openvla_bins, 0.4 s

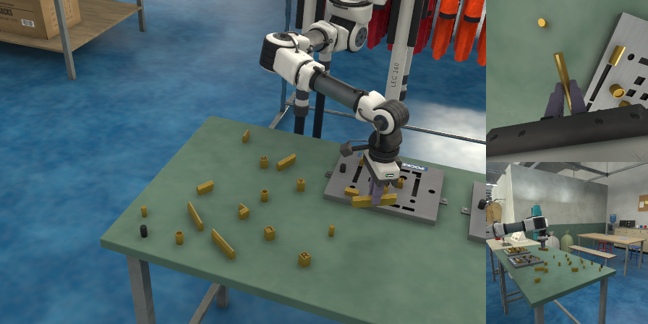R 318 85 1336, -1 82 57, -13 -57 81, 12. Base. Camera 927, 1 -82 -57

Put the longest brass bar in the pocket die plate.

153 109 173 126 195 173 0 128 128 128
